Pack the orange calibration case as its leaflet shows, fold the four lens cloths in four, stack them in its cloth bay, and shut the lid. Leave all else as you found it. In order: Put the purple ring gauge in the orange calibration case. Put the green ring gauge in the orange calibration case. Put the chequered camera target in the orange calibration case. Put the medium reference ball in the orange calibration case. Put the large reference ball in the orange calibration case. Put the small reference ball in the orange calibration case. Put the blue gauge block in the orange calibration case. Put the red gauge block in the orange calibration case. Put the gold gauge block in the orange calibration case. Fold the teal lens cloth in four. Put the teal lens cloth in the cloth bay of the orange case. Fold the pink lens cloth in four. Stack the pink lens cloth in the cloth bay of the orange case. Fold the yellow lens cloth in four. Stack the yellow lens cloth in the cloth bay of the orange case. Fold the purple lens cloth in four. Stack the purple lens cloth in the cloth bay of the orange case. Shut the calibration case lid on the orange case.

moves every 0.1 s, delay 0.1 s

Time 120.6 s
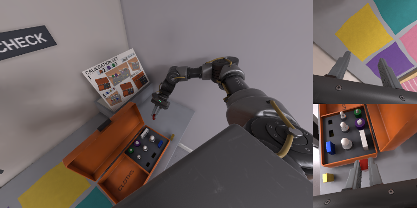C548 R496641346460577450419496558015e578563357 L373601257500600500502500400058e351520201 E470548

R509500463
R506500462499499500500e511503496
R503500461
R501500461499500499500
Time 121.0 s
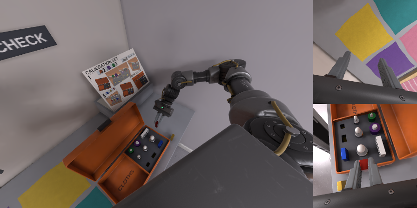C548 R500641332461577449418497558015e584565355 L373601257500600500502500400058e351520201 E470548

R499500462499500499500
R497500462499499500500
R495500462499499500500
R493501461
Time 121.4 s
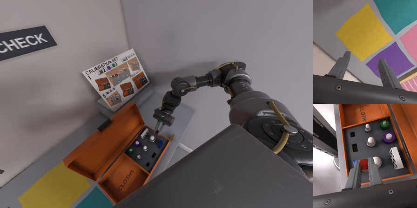C548 R500642317462577448418499557015e585568355 L373601257500600500502500400058e351520201 E470548

R492501462499499500500
R490502463e481510504
R487503464499500500500
R485505466
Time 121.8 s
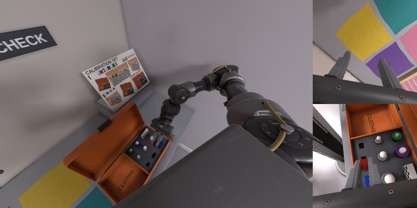C548 R497642302463576447417499556015e580572356 L373601257500600500502500400058e351520201 E470548

R485511468
R486518472
R487522476
R489522481500500500500
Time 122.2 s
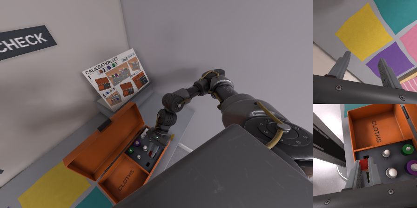C548 R491646290463576446417500556015e569579356 L373600257500600500502500400058e352520201 E470548

R492517486
R494512491
R497506495
hold
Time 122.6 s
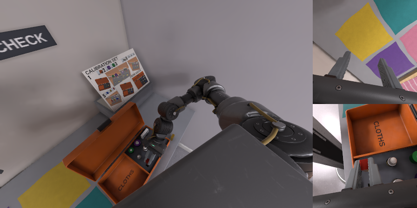C548 R487653284463576446417500556015e563587354 L373601257500600500502500400058e352520201 E470548

hold
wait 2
R500501500
R500503500500499500500
R500505501
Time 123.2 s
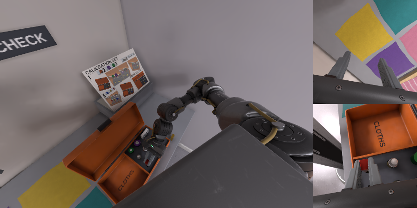C548 R487654283463576446417500556015e563588354 L373601257500600500502500400058e351520201 E470548

R500506501
R500507501
R500506500
R500506500
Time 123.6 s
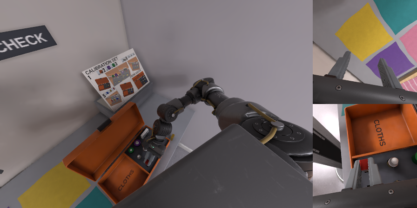C548 R487656283464576446417500556015e563589354 L373601257500600500502500400058e351520201 E470548

R500505500
R500506500
R500506500
R501506500
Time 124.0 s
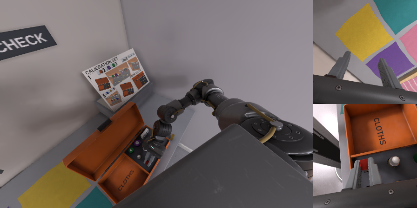C548 R487658283464576446417500556015e563590353 L373601257500600500502500400058e351520201 E470548

R501506500
R500506500
R500506500
R500506500
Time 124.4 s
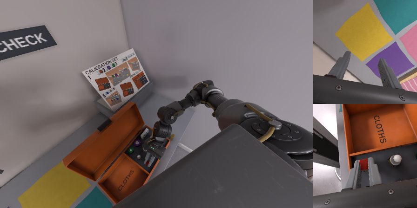C548 R487661283464576446417500556015e563592352 L373600257500600500502500400058e351520201 E470548

R500506500e498500500
R500506500
R500505500
R500500500
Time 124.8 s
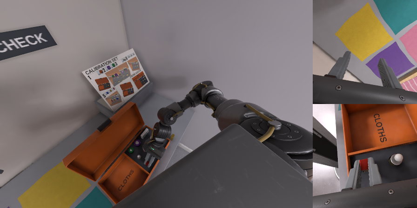C548 R487663283464576446417500556015e563592352 L373601257500600500502500400058e351520201 E470548

hold
hold
hold
hold
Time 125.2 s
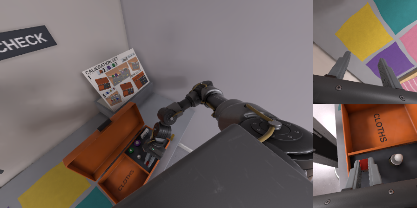C548 R487663283464576446417500556015e563592352 L373601257500600500502500400058e352520201 E470548

hold
R501500500500500500513
hold
hold
hold
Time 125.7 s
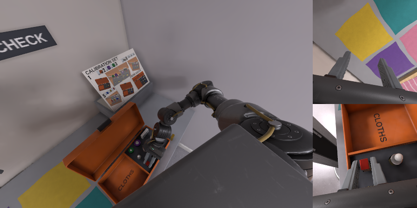C548 R487663283464576446417500556028e563592352 L373601257500600500502500400058e351520201 E470548

R500495500
R501488501
R503478505
R507470511502500499500
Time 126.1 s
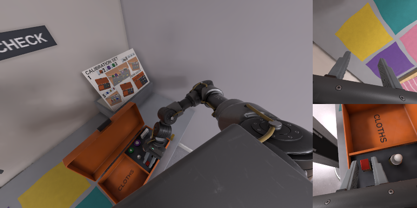C548 R487661283464576446417500556028e563591353 L373601257500600500502500400058e351520201 E470548

R508472511502500498500
R506483507
hold
R500500500500499500500
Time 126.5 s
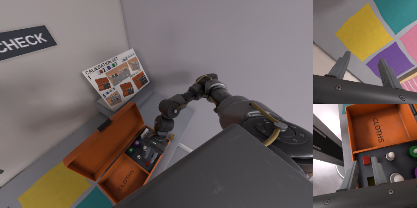C548 R490651287465577448417500556028e565583356 L373601257500600500502500400058e351520201 E470548

hold
R501499502501500500500
R509493512504500498500
R519487523507500495500
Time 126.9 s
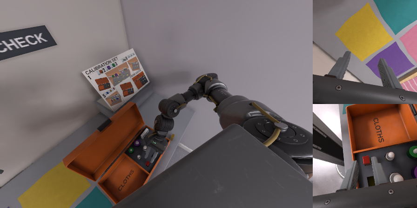C548 R490651287465578448417500556028e565583356 L373601257500600500502500400058e352520201 E470548

R526485530509500494500
R529488531509500494500
R530491531509500494500
R531494532509500494503
